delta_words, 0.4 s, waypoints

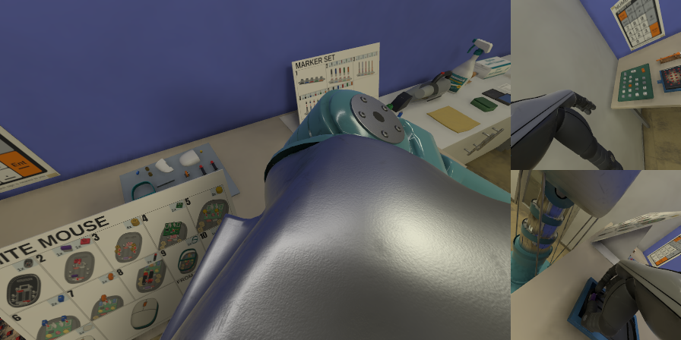R 134 563 274, -5 100 -4, -91 -7 -41, 11, tips 18 28 106, 17 65 108, 6 45 68. L -487 214 -380, 0 100 0, 93 0 -36, 96, tips 15 12 123, 21 -106 124, 4 -106 125. Base. Head -69 51. Camera 1397, 0 78 63, 100 0 0

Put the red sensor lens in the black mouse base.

R left 11 up 21 away 3 close 1t500500501i500500500m500499505 B500500500
